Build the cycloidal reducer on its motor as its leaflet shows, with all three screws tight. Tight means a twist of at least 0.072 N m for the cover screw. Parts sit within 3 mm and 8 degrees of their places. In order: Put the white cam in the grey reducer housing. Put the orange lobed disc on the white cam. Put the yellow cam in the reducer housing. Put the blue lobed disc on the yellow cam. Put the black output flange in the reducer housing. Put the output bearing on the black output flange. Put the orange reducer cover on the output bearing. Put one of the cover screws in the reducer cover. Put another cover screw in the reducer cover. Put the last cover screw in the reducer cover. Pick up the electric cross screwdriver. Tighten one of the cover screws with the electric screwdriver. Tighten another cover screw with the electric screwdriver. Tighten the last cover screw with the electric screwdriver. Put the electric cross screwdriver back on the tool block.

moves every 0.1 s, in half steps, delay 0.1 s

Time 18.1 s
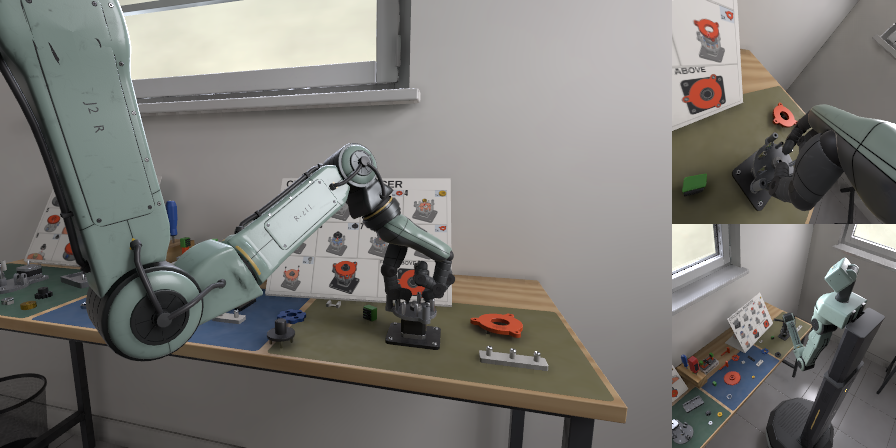C509 R536562412500600500600500506010t523535628i524573631m508554576r486552567e447539353

R500476500m500500501r500500501
R502460499t499502500i499502500m500499506r500498505
R500464500t498504499m500498509r500499506
R500484500m500498509r500499506
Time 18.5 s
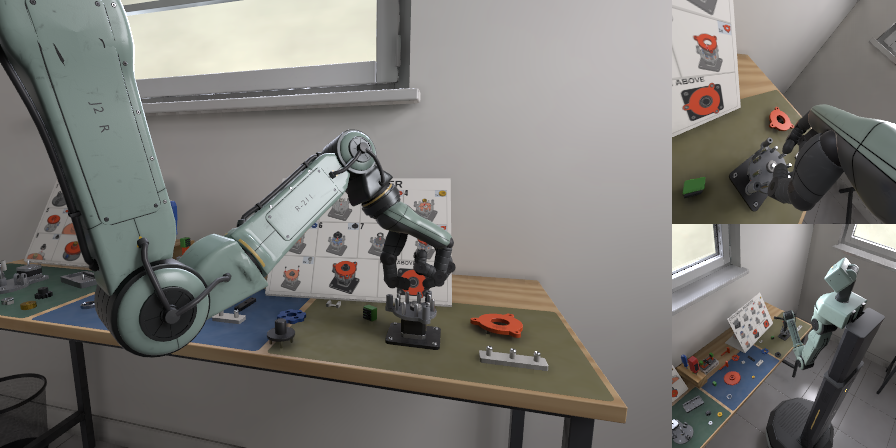C509 R536555412500600500600500506009t523535629i524574631m508553582r486551571e449538355

Rm500500507r500499506
Rt500501500m500500503r500499505
Rm500501502r500498505
R500496500m500500502
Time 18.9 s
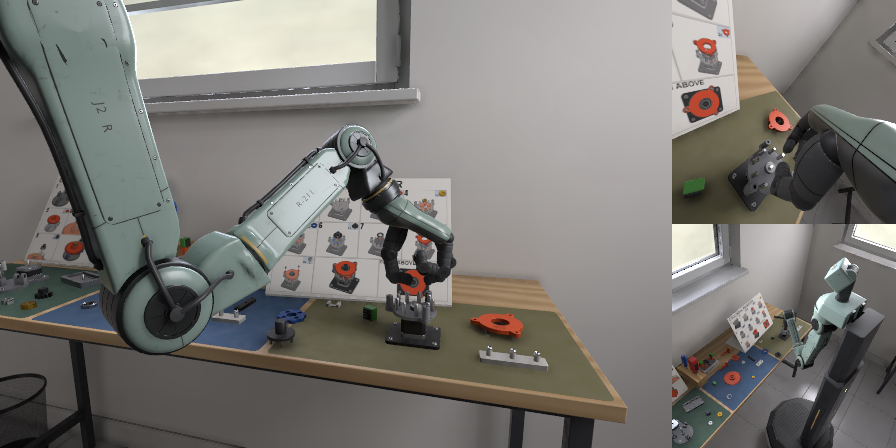C509 R536555412500600500600500506008t522537629i524575631m508552588r486549578e449538355

R500488500e502488503
R500476500m500500501e501476502
R500466500e501464502
R500458500e501460502
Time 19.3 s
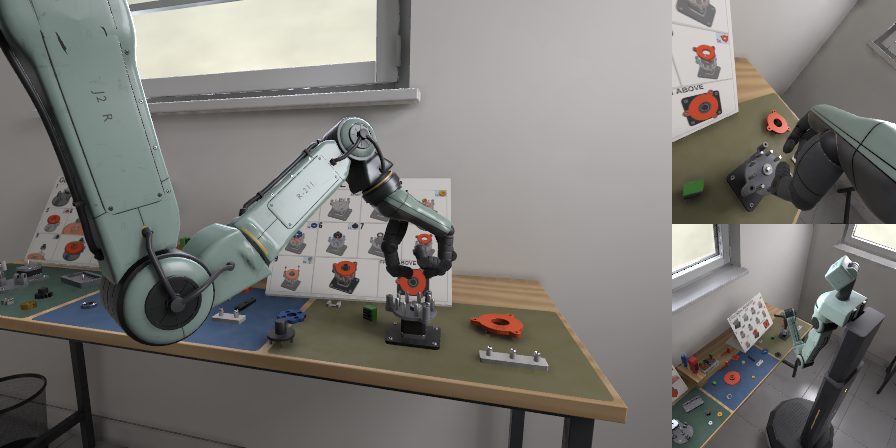C509 R536550412500600500600500506007t522537629i524575631m508552590r486548580e450534355

R500450500e504458505
R500454500e502458503
R500456500e501458502
R500460500e501458502
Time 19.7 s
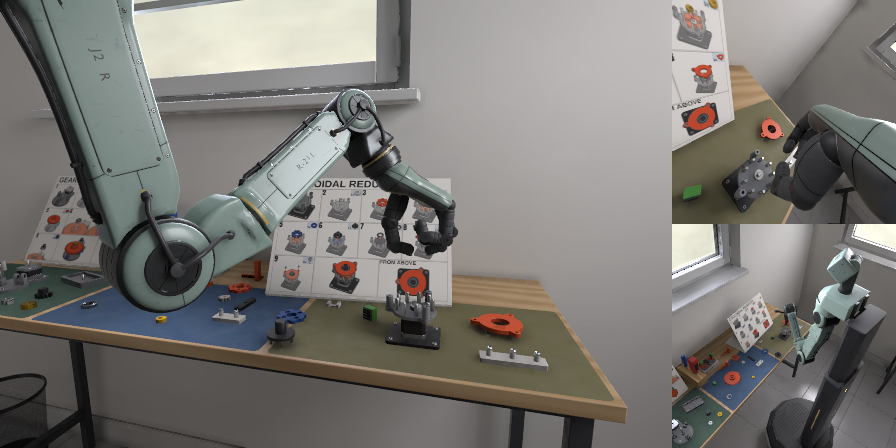C509 R536539412500600500600500506007t522537629i524575631m508552590r486548580e450525356

R500460500e501460502
R500462500e500460500
R500460500e500460500
R499462498e500460500
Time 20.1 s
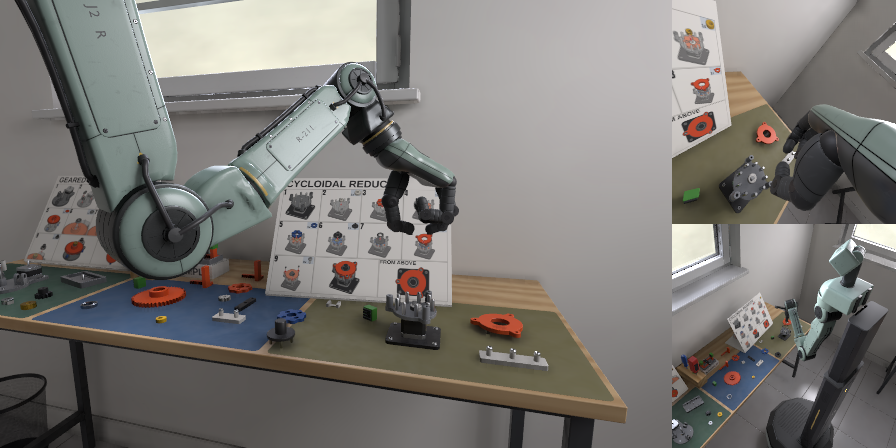C509 R536530412500600500600500506007t522537629i524575631m508552590r486548580e450516356

R500462500e500460500
R500462500e501460502
R500460500e501460502
R500460500e501460502
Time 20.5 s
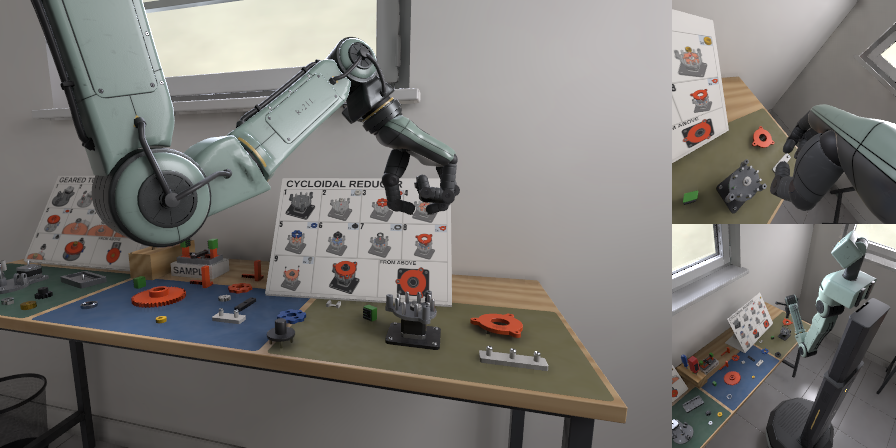C509 R536523412500600500600500506007t522537629i524575631m508552590r486548580e450509356

R500460500e501460502
R500464500e500460500
R500462500e500460500
R500464500e499460498
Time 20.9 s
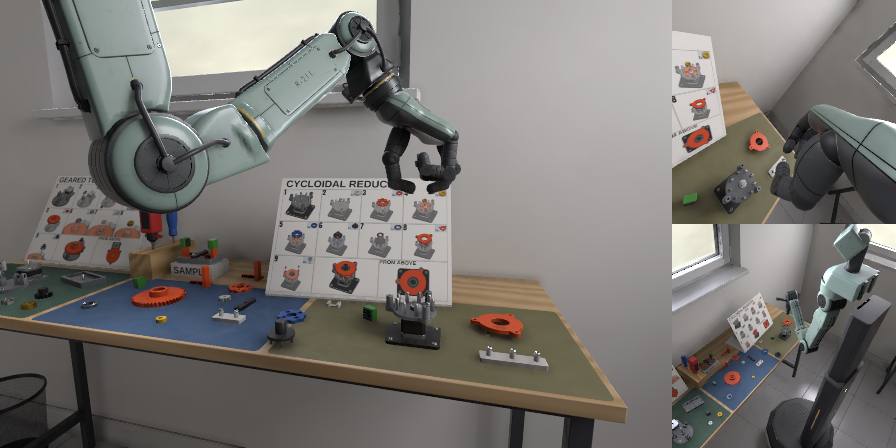C509 R536513412500600500600500506007t522537629i524575631m508552590r486548580e450498356

R500472500e495460496
R497486500e496476498
Re500492500
R500500500
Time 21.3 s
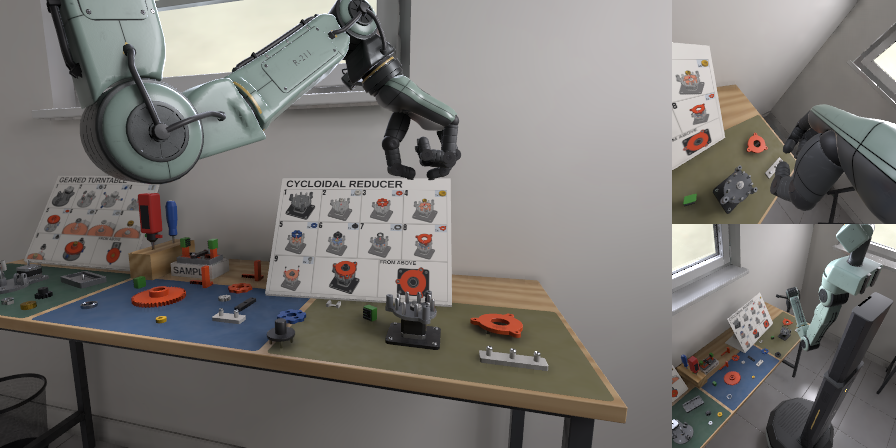C509 R536509411500600500600500506007t522537629i524575631m508552590r486548580e449493355

hold
hold
hold
R480486500t500497500i500503499
R457478503502498499500t500494500i499507499
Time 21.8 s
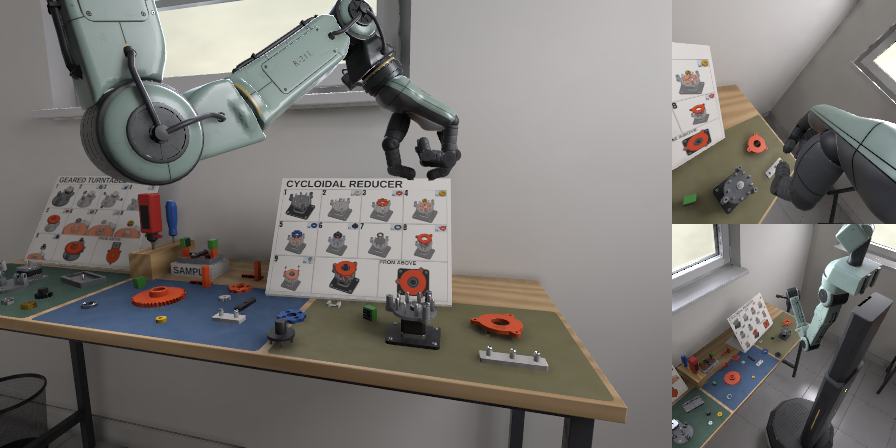C509 R534508412500600500600500506008t522537629i524576631m508552590r486548580e449493355

R428484508505496496500t500490502i499510500
R405494510508494497500t500489502i499511500
R395500515508494497500t499489504i498510504
R395502518506494498500
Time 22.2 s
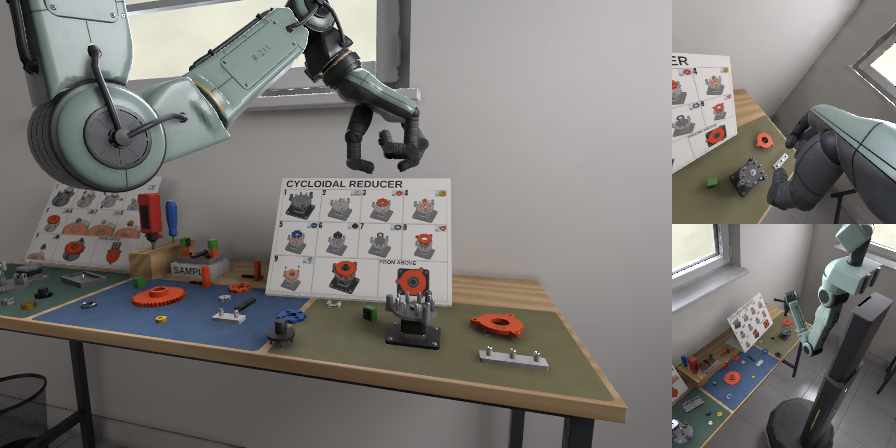C509 R516506414504600505599496509027t522524631i522589631m508552590r486548580e438495346

R395502521506494498500
R398502525506492498500i500501501
R404502529506492501500
R408500531506494501500
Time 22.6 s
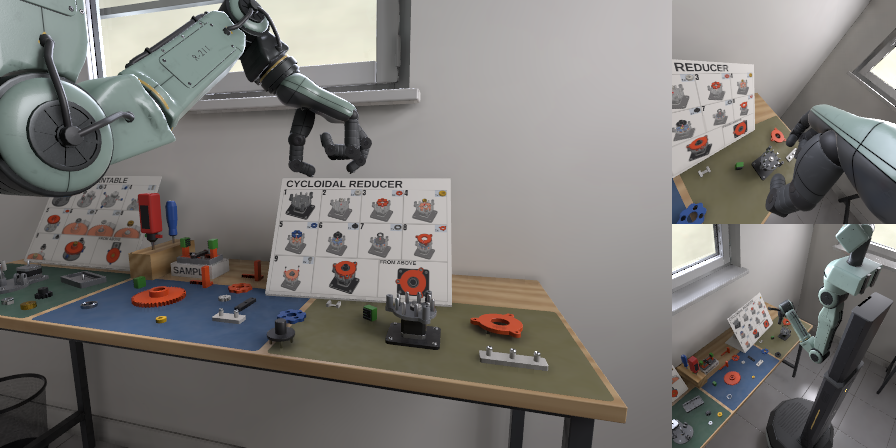C509 R493506419506599509599493514033t521520633i521592635m508552590r486548580e433494336

R410500537504494499500
R412502543503494500500
R415502550503494500500
R416502562503492500500
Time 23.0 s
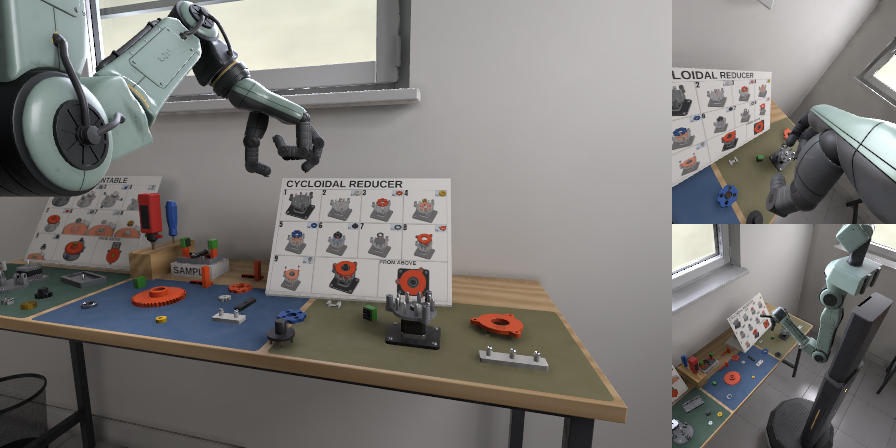C509 R474506428508599512598490517033t521520633i521592635m508552590r486548580e436495336

R421500571501492502500
R427500579500494503500
R437502589500494503500
R446504594498492501500
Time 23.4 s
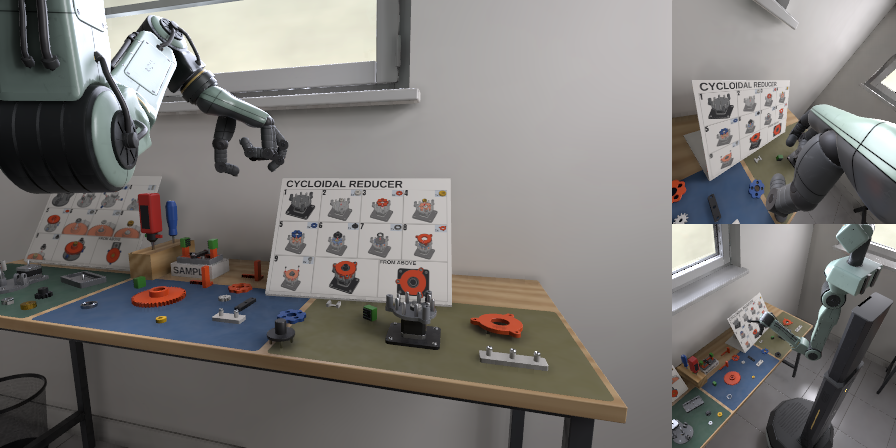C509 R459506442508599513597489522033t521520633i521592635m508552590r486548580e436495347

R455518593498492501500
R460534589500494503500
R464552581498494504500
R469570572497492502500
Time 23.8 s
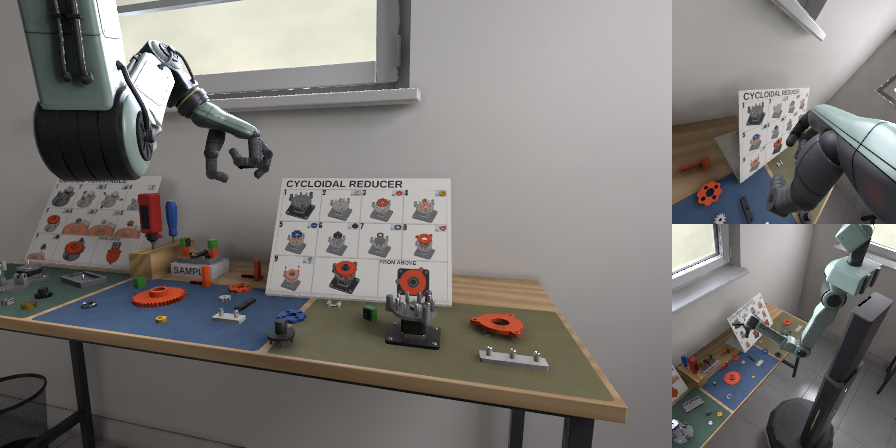C509 R448513464507599511596491527033t521520633i521592635m508552590r486548580e432492367

R476584557497492502500
R481594545497494502500
R486598534498494504500
R490602526496492505500
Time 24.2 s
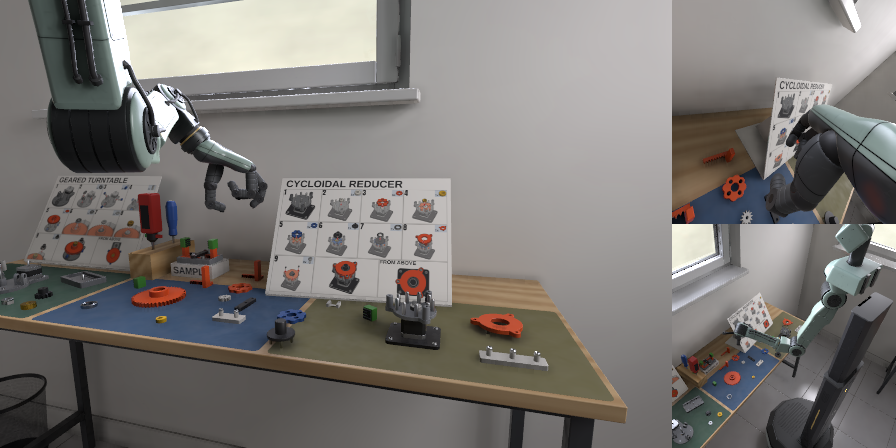C509 R444533474505600507595493532033t521520633i521592635m508552590r486548580e430490373

R493604520495492504500
R495606514495494504500
R499600508495494504500
R499592506495494504500
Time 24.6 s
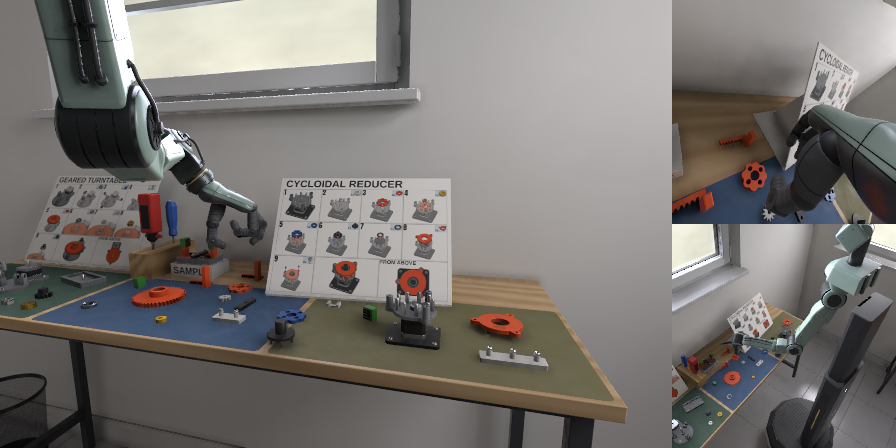C509 R442556477502600502593497537033t521520633i521592635m508552590r486548580e430489377

R500578503498496504500
R501564502498498504500
R503542500
R502516499
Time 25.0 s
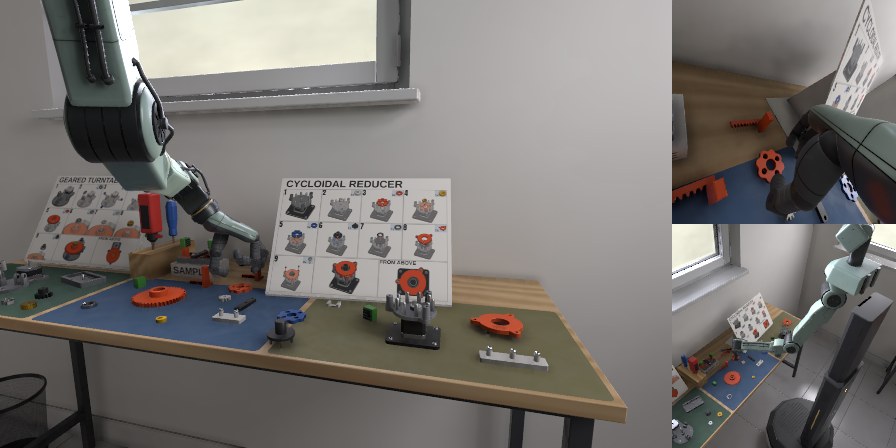C509 R442570478500600500592500539033t521520633i521592635m508552590r486548580e430487381

hold
hold
R500502500
R498514501
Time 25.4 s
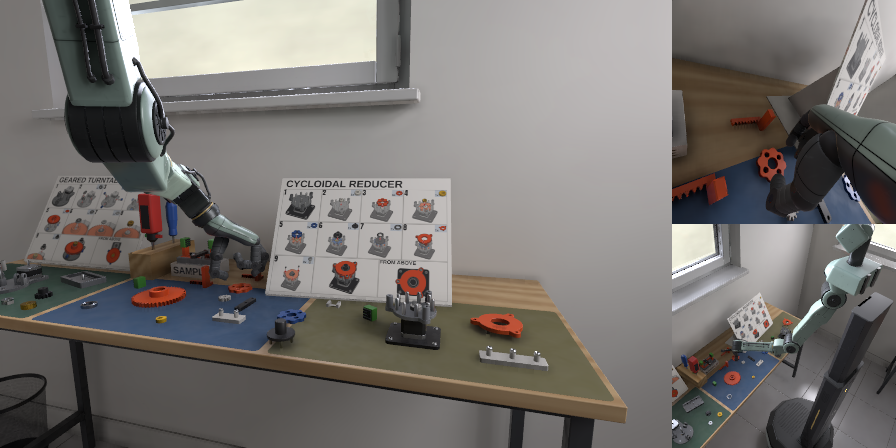C509 R442570478500600500592500539033t521520633i521592635m508552590r486548580e430488381

R498524504
R498526504
R498522501
R499520498
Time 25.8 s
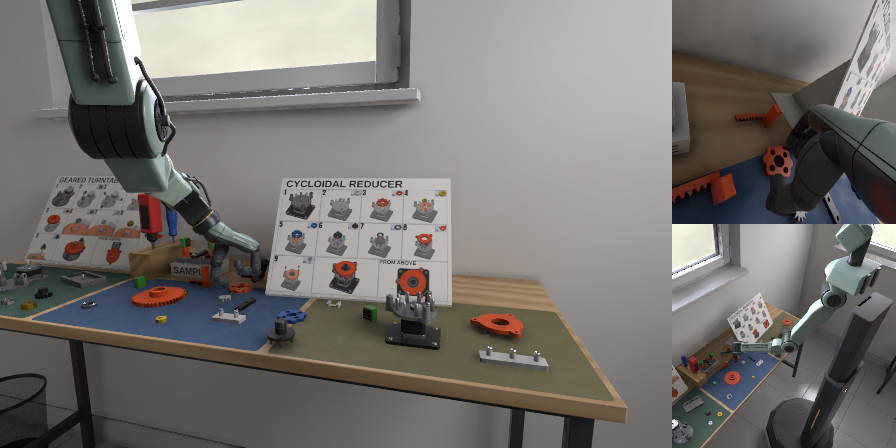C509 R442576478500600500592500539033t521520633i521592635m508552590r486548580e429486384

R502516499
hold
R500502500
hold
hold
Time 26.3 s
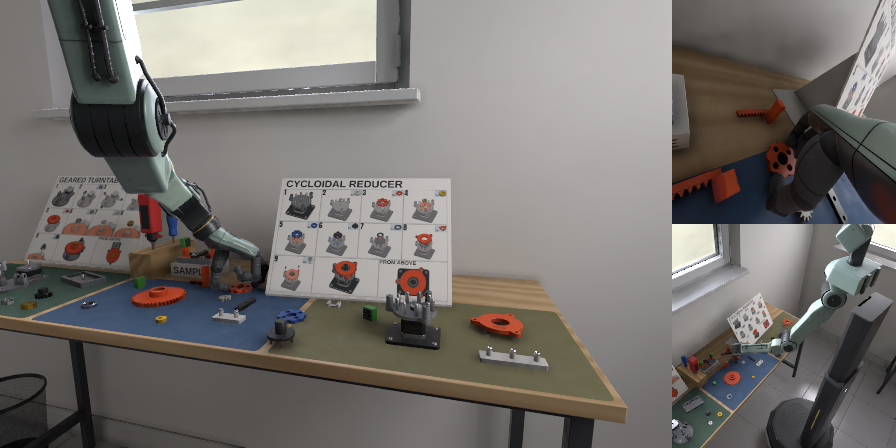C509 R442578478500600500592500539033t521520633i521592634m508552590r486548580e429486385

Rt501504496i501497496
Rt501505496i501496496
Ri501496497
Rt499500501i500500501
Rt499501501i500497500m500500498r500501498
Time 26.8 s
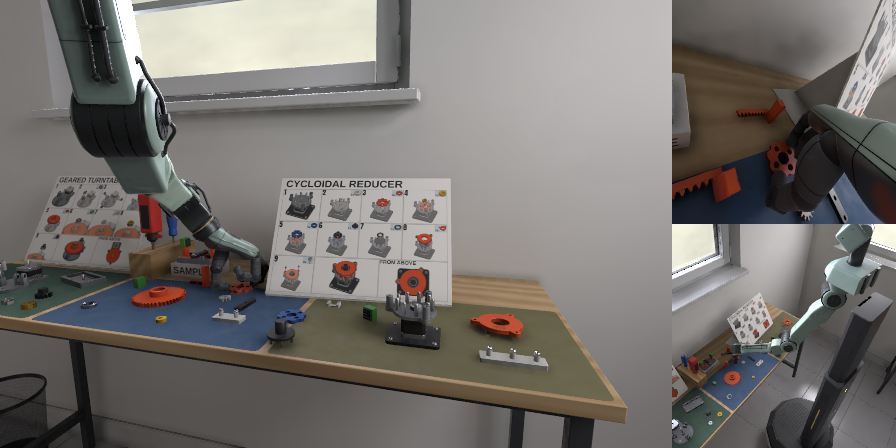C509 R442578478500600500592500539028t522524630i522590631m508552590r486548580e429486385

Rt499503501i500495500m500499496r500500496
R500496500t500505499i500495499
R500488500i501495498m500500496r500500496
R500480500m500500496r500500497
